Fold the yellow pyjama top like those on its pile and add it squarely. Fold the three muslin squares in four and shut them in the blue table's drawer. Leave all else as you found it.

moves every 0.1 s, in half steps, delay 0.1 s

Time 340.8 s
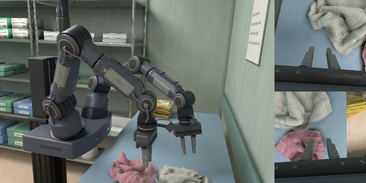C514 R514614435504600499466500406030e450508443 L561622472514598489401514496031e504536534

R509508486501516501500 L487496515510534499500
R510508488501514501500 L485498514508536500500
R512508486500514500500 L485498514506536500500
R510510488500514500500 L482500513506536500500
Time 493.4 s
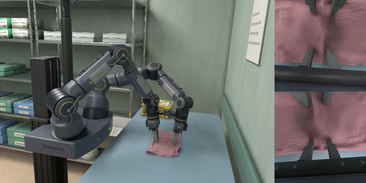C514 R532642541517598497479501402032e479523520 L556642537483599504521500598032e528553596

L497504500500500500493
hold
hold
hold
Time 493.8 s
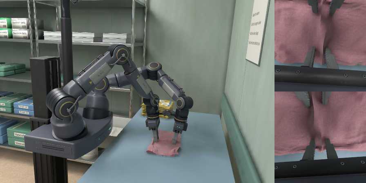C514 R532642541517598497478500402025e479523521 L556642537484599504521500598026e528552596

R496504498500500500491 L497504500501500501490
hold
hold
R497506500
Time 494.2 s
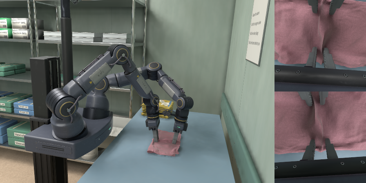C514 R532642541517598496478500402024e479523521 L556642537483598504521500598016e528553595

hold
hold
R497504497500500500493 L497506503500500500493
hold
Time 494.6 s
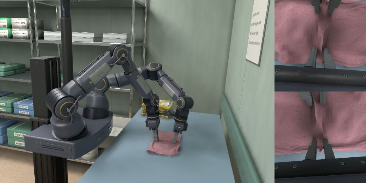C514 R532642541517598496478500402016e479523521 L556642537483598504521500598016e528553595

L497504500
L497504500
R497506497
hold
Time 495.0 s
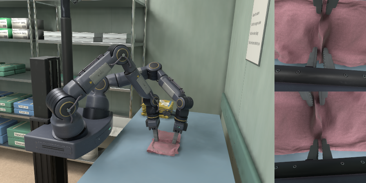C514 R533642542517598497479500402009e479523521 L556642537483598504521500598009e528553595

R497504497500500500495 L497506500500500500495
R497504497500500500495
L497504500
R497506497
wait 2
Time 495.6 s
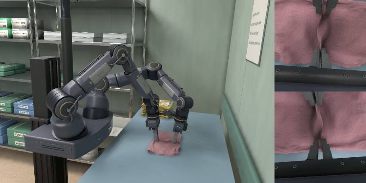C514 R533642542517598497479501402009e479523520 L556642537483599504521500598003e528552596

R497504497
hold
R496504498
hold
R496506498
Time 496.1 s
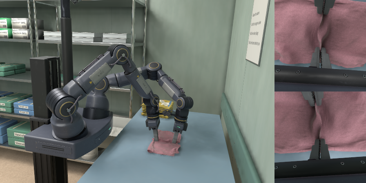C514 R533642541517598497478501402002e479523520 L556642537483599504521500598003e528552596

hold
hold
R496504498 L497506500
hold
hold
R496506498 L497504500
hold
hold
hold
R496504498
hold
hold
R496506498
hold
hold
R496504498 L497506500
hold
R496506498
L497504500
hold
hold
R496504498
hold
hold
R496506498
hold
hold
L497506500
R496504498
hold
L497504500
R496506498
hold
hold
hold
R496504498
hold
L497506500
R496506498
L497504500
hold
hold
R496504498
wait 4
R496492498 L497492500
R496476498 L497476500
R497456500 L497454497
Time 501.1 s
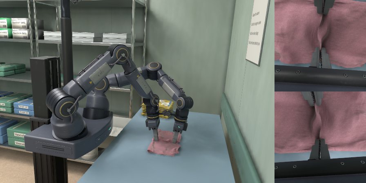C514 R532642541517598497478500402002e478523520 L556642537483598504521500598003e528552596

R496442498 L497440497
R497434497 L497434500
R499434499500498500500 L497434500500498500500
R499434499500496500500 L497434500500496500500
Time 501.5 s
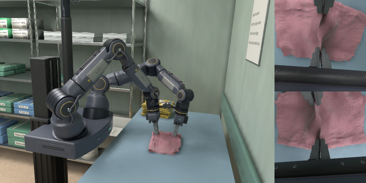C514 R532630541517598497479501402002e474516517 L556630537483599504521500598003e526545597

R497430497500496500500 L500432500500496500500
R497434497500496500500 L499434501500496500500
R499438496500494500500 L499436501500494500500
R498448491500486500500 L498446504501486501500e491482505
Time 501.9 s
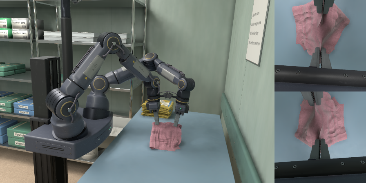C514 R532616541517598497481501402002e468509512 L556616537483599503518500598003e522538598

R496454487500478500500 L498454507501478501500e491484508
R496460484500474500500 L497460508500474500500e488482511
R496464484500470500500 L497462508500470500500
R498472483500468500500 L497470508500468500500
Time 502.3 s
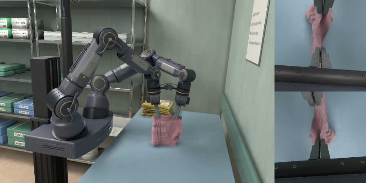C514 R532605539518598500496501400002e465504505 L556605539483598501504500600003e520533600

R498480483500468500500 L497480508500468500500
R499488482500470500500 L494490508500468500500
R501492483500470500500 L493492510500468500500
R499494484500468500500 L491494508500470500500
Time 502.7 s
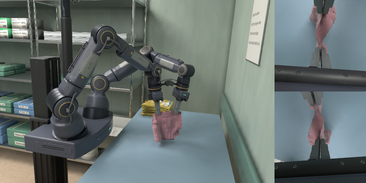C514 R532601535517598504520501402002e465503497 L556601541483598496480500598003e516529603

R499494484500468500500 L491494508500470500500
R501494483500470500500 L490494507500468500500
R502494485500468500500 L491494508501468499500
R502494485501468499500 L490494510500468500500
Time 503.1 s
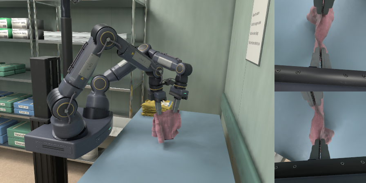C514 R533600532516598508542501409002e466503491 L554600543484598492457500590003e513526605

R502496485501470499500 L490494507500468500500
R503496486500470500500 L487496507500468500500
R506496486500468500500 L488496505500468500500
R506498486500468500500 L487496507500470500500
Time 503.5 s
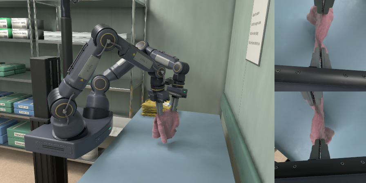C514 R534599529514598512563501422002e468503485 L552599545487598489437500577003e509522608

R505498487500470500500 L486496505501470501500
R505496487500468500500 L486496505500468500500
R506496489500468500500 L484496504500468500500e484490509
R506498489500468500500 L484498504500468500500
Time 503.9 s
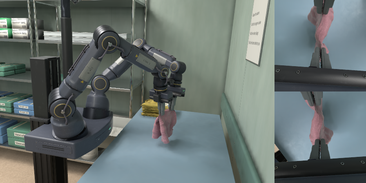C514 R536598526510598515579501439002e471505480 L550598546489598486420500560003e505518609

R508498488500468500500 L484498501500468500500
R508498488500470500500 L484498501500470500500
R507498490501470499500 L484498501500470500500
R505498493501476499500 L486498499500476500500
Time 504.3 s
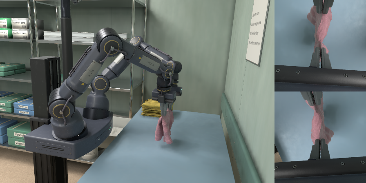C514 R538598524506598517592501460002e473508476 L547598546493598484408500540003e501515611

R502498496500484500500 L489498500500484500500
R500500497499490499500 L494498500501490499500
hold
R499498499500500500500 L497498500500500500500
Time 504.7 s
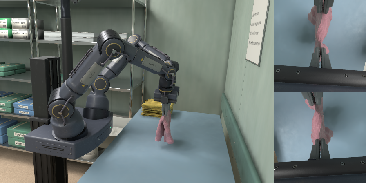C514 R539598523504598518596501473002e475510475 L545598547495598483404500526003e498513611

hold
R497498500
hold
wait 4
B496506500
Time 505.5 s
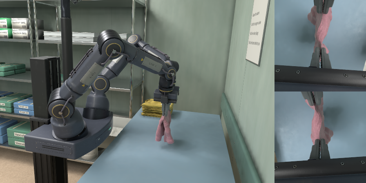C514 R539598523504598518596501473002e475510475 L545598547495598483404500527003e498513611

B489516500
B481527500
B474536501
B469543501
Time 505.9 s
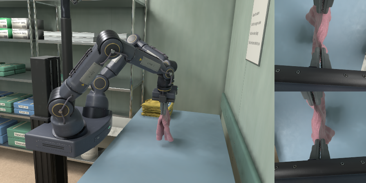C514 R537598530504598518596501473002e472510482 L542598553495599484404500527003e495513618

B466548500
B464550500
B466547501
B469543501
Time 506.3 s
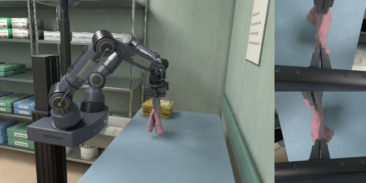C514 R528598554504598518596501473002e464510505 L533598578495598483404500526003e486513642

B474537500
B479530500
B486519500
B493509500
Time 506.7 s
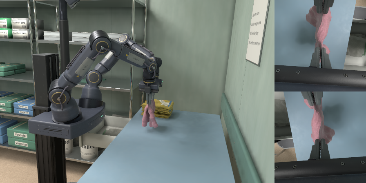C514 R521598574504598517596501474002e457510524 L526598597495598483404500526003e480513660

B492504500
B482507500
B469513500
B457518500
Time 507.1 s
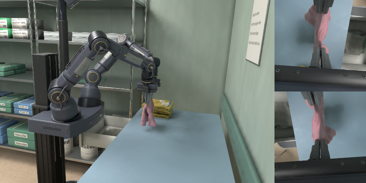C514 R518599577504598518596501473002e453510529 L523599600495598484404499526003e476513665

B448522500
B445524499
B445523499
B449521500
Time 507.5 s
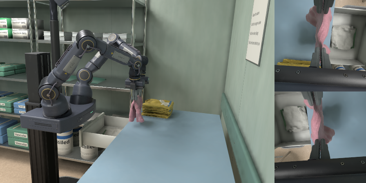C514 R498598592504598518596500474002e434510543 L504598615495598483404500526003e457512680

B455519500
B464516500
B476510500
B489504500
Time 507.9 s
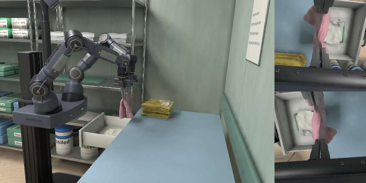C514 R481598605504598517596500473002e418510556 L487598629495598483404500526003e440513693

hold
hold
hold
hold
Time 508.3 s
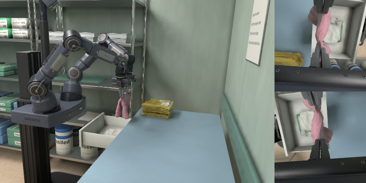C514 R479598606504598518596501473002e415510558 L485598630495598483404500526003e438513694

hold
hold
hold
hold
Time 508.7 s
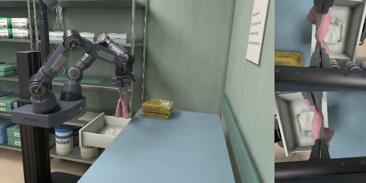C514 R479598607504598518596501473002e415510558 L485598630495598483404500526003e438513694

hold
hold
hold
hold
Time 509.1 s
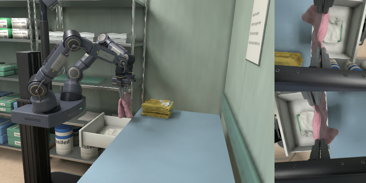C514 R479598607504598518596501473002e415510558 L485598630495598483404500526003e438513694

hold
hold
hold
hold
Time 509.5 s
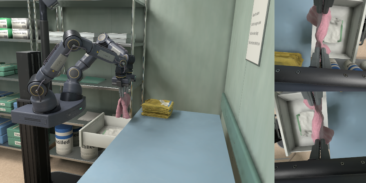C514 R479598607504598518596501473002e415510558 L485598630495598483404500526003e438513694

hold
hold
hold
hold
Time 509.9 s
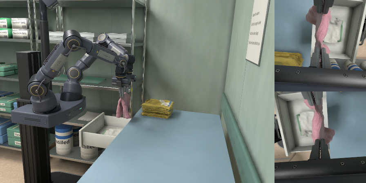C514 R479598607504598518596501473002e415510558 L485598630495598483404500526003e438513694

hold
hold
hold
hold
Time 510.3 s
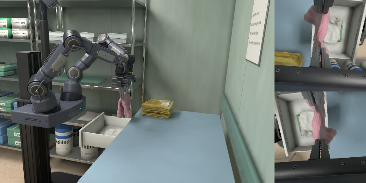C514 R479598607504598518596501473002e415510558 L485598630495598483404500526003e438513694

hold
hold
hold
hold
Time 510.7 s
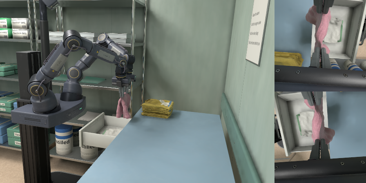C514 R479598607504598518596501473002e415510558 L485598630495598483404500526003e438513694

hold
hold
hold
hold
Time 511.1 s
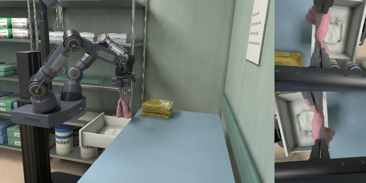C514 R479598607504598518596501473002e415510558 L485598630495598483404500526003e438513694

hold
hold
hold
hold
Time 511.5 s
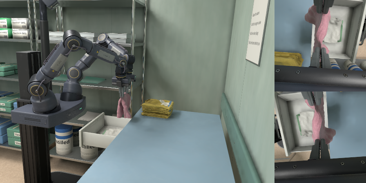C514 R479598607504598518596501473002e415510558 L485598630495598483404500526003e438513694

hold
hold
hold
hold
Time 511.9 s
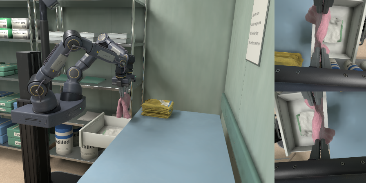C514 R479598607504598518596501473002e415510558 L485598630495598483404500526003e438513694

hold
R496500498 L496498498
R487504501 L487504501
R479510501500500497500 L480512502500500497500
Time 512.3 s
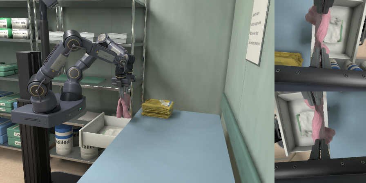C514 R479598607504598518596501473002e415510558 L484598630495598483404500526003e438513694

R472520502499500496500 L474520502499500496500
R470528500497502494500 L472528502497502494500
R479536501497502494500 L479534501499502493500
R487538498499502493500 L487538498499500493500
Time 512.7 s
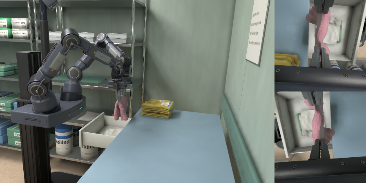C514 R473603607508598516596497473002e413508558 L479604631498598482404503527003e436511695

R492542497498500491500 L494542497498500491500
R494544497498500491500 L496544498498502491500
R500542497498500489500 L500540497496502490500
R506540497498502489500 L507538496498500489500
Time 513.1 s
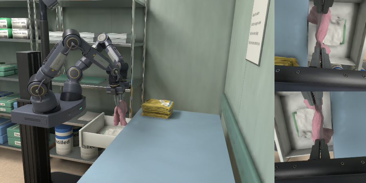C514 R473613607514598515596491472002e414509560 L478613630504598481405509528003e437513695

R516536494496500487500 L517536495496500487500
R526534490496500487500 L526532493496500487500
R532530490496500487500 L532532490496500487500
R533528489498500489500 L533528489496498487500
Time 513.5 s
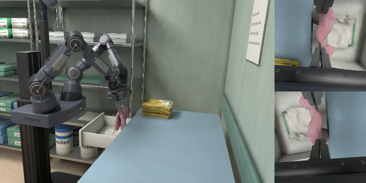C514 R477621606523597513594481472002e417511564 L483621629513597478406519528003e441515693

R532526490498500489500 L530526491498498489500
R524528491498500489500 L526526493498500489500
R507532496496500490500 L509532498498500489500
R490538501496500490500 L493538501499500490500
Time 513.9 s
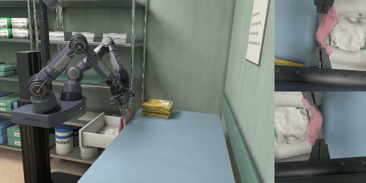C514 R484628604531595511592473473002e421514568 L490628627521595476408527527003e446518690

R477536505 L479536506499500493500
R473530506499500496500 L471530507499500496500e504496475
R469528507499500496500 L467528509499500496500e503492468
R464528509 L464528509e500490456
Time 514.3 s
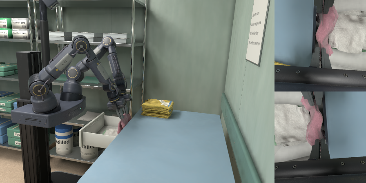C514 R479636605535593510591469473002e421515577 L485636628525593475409532527003e447518684

R461526508499500499500 L463526510e504498469
R464524509 L463526510501500499500e512516508
R463524510500500497500 L461526511e520532536
R463526510 L463524510500498497500e522540545
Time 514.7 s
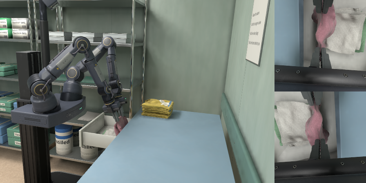C514 R472642607536593509591468473002e419516588 L477642630526593475409533527003e448517679

R463524510 L464524509e523538539
R463524507 L466524507500500500500
R464526506500500503500 L466524507
R464526509 L464524509500500503500
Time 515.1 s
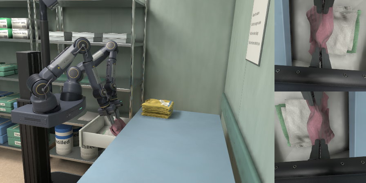C514 R464647609536593509591467473002e416519600 L470647632527593475409533527003e453526688

R463526510501500504500 L463526510
R461524508501500504500 L463526510501500504500
R464524509503500506500 L464524509503500506500
R463526507501500507500 L464524509504500507500
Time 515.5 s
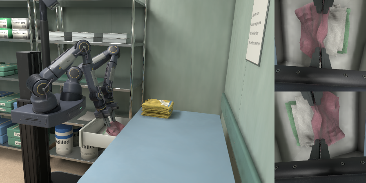C514 R456653611533594510592470473002e416522607 L463653634524594475409530527003e456533693

R463524507502500509500 L463524510502500509500
R463524510502500509500 L464524509502500509500
R471518507501500507500 L471518507503500506500
R477514505503500506500 L479512506503500506500
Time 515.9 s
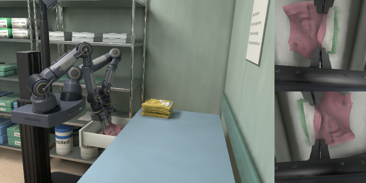C514 R449659613528595511593476473002e417525610 L455659636518596477407524527003e459539694

L487506501
hold
hold
hold
R494500500499500501500 L494500503
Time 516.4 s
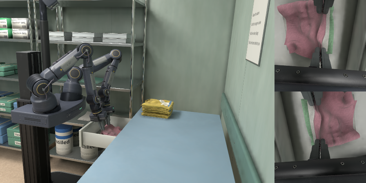C514 R447660614526596512594478472002e418527609 L453660637516596478406522528003e460541694

R490502501500500503500 L490502504500500503500
R486506502501500504500 L486506502501500507500
R483510502501500507500 L486508502502500509500
R483512502502500509500 L484510504502500509500
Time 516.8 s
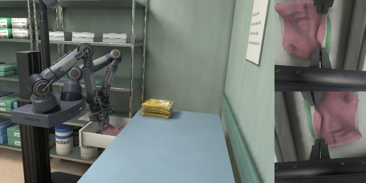C514 R445661614523597512594481472002e419527609 L451661637513597478406519528003e460541694

R486512502502500509500 L486512502502500509500
R490512501502500509500 L489512502503500506500
R494508500 L493508501501500504500
R494504500501500501500 L496504501
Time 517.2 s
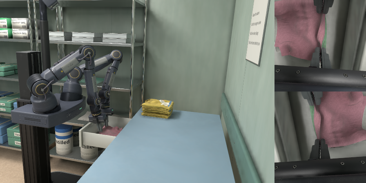C514 R443664615517598514595487472002e423529604 L449664638508598479405513528003e461542692

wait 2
R499498499
hold
R494500500500500503500 L493500501503498503500
R487502501501500507500 L487500501505498506500
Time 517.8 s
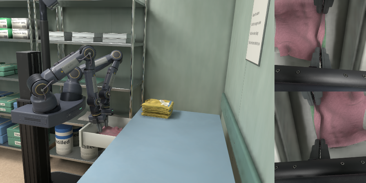C514 R443664615517598514595488472002e424529604 L449664638507598479405513528003e461543691

R487502501503500506500 L487502501504500507500
R487502501503500506500 L487502501503500506500
R484502504501500507500 L486502502501500504500
R486502502503500506500 L486502502501500504500
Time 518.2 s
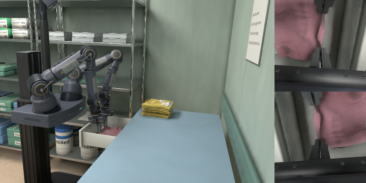C514 R440665615512598515596493472002e426530600 L447665639502598482404507528003e462541688

L490502501501500504500
hold
hold
hold
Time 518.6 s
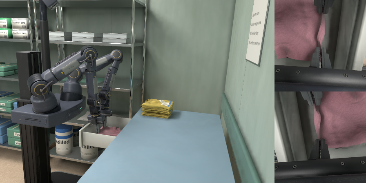C514 R439665616510598516596495472002e427530597 L445665639500598482404505528003e462541687

R497500500500500500507 L497498500500500500510
R494500500500500500514 L496498501500500500513
hold
R496498498500500500522 L494498500500500500513
R494498500
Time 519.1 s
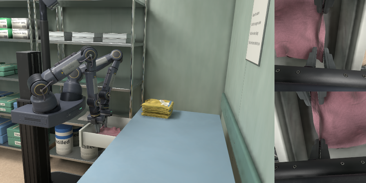C514 R438665616509598516596495472002e427530598 L444665639499598482404504528016e462541687

L494500500
hold
R499498499 L497496500
R499486499 L499484499e493480490
